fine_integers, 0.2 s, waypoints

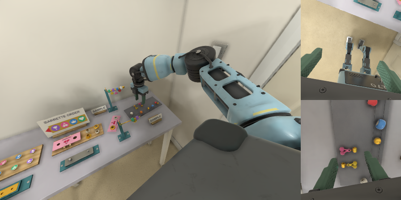R 623 -303 908, 0 1 -100, -98 -21 0, 53. L 332 155 1240, 0 0 -100, 0 -100 0, 110. Base. Head -37 40. Camera 169 -51 1350, 61 -45 -65, -60 -80 0
62250,-30265,90820,-24445,19666,150,5313,33198,15472,123999,31408,19,-10,11000,0,0,0,-6397,7067

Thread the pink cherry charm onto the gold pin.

62862,-30597,90220,-23285,21015,9,5313,33157,15486,124049,31403,16,0,11000,0,3,0,-6373,7049
